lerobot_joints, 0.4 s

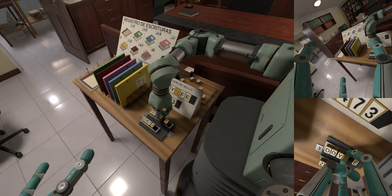R joints 88 11 -86 105 -129 112 65, 425 37 888, 3 5 -100, -99 14 -2, 28, tips 0 29 102, 17 9 149, -15 9 148. L joints 28 58 30 102 -89 98 -151, 434 389 1175, 54 -84 -7, -84 -54 -3, 142, tips 0 82 147, 71 -41 147, -71 -41 147. Torso joints 289. Camera 211 345 1411, 46 -51 -73, -80 -60 -8
{"right_j1.pos": 88.1, "right_j2.pos": 10.6, "right_j3.pos": -85.5, "right_j4.pos": 104.8, "right_j5.pos": -129.3, "right_j6.pos": 112.1, "right_j7.pos": 65.3, "right_grip.pos": 19, "right_thumb_x.pos": 0.0, "right_thumb_y.pos": 28.9, "right_thumb_z.pos": 102.3, "right_index_x.pos": 16.7, "right_index_y.pos": 8.7, "right_index_z.pos": 148.5, "right_middle_x.pos": -14.9, "right_middle_y.pos": 9.4, "right_middle_z.pos": 148.0, "left_j1.pos": 28.2, "left_j2.pos": 57.7, "left_j3.pos": 29.7, "left_j4.pos": 101.6, "left_j5.pos": -88.5, "left_j6.pos": 98.5, "left_j7.pos": -150.7, "left_grip.pos": 100, "left_thumb_x.pos": 0.0, "left_thumb_y.pos": 82.0, "left_thumb_z.pos": 146.6, "left_index_x.pos": 71.1, "left_index_y.pos": -41.0, "left_index_z.pos": 146.5, "left_middle_x.pos": -71.1, "left_middle_y.pos": -41.0, "left_middle_z.pos": 146.5, "t1.pos": 289.3}

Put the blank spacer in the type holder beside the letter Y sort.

{"right_j1.pos": 89.6, "right_j2.pos": 8.1, "right_j3.pos": -87.9, "right_j4.pos": 101.9, "right_j5.pos": -128.9, "right_j6.pos": 113.8, "right_j7.pos": 63.9, "right_grip.pos": 9, "right_thumb_x.pos": 0.0, "right_thumb_y.pos": 28.8, "right_thumb_z.pos": 102.3, "right_index_x.pos": 8.8, "right_index_y.pos": 7.2, "right_index_z.pos": 145.4, "right_middle_x.pos": -6.7, "right_middle_y.pos": 7.9, "right_middle_z.pos": 144.9, "left_j1.pos": 28.2, "left_j2.pos": 57.7, "left_j3.pos": 29.6, "left_j4.pos": 101.7, "left_j5.pos": -88.6, "left_j6.pos": 98.4, "left_j7.pos": -150.6, "left_grip.pos": 100, "left_thumb_x.pos": 0.0, "left_thumb_y.pos": 82.0, "left_thumb_z.pos": 146.6, "left_index_x.pos": 71.1, "left_index_y.pos": -41.0, "left_index_z.pos": 146.5, "left_middle_x.pos": -71.1, "left_middle_y.pos": -41.0, "left_middle_z.pos": 146.5, "t1.pos": 289.2}
